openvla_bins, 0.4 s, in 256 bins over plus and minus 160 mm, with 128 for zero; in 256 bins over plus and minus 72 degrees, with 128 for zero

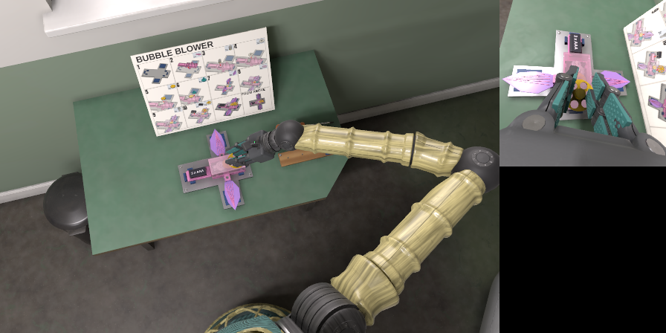R -46 -30 1402, -69 25 68, 1 -94 35, 25. Base. Camera 2141, 0 -35 -94

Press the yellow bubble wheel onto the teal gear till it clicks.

129 122 107 128 128 128 150 128 128 128
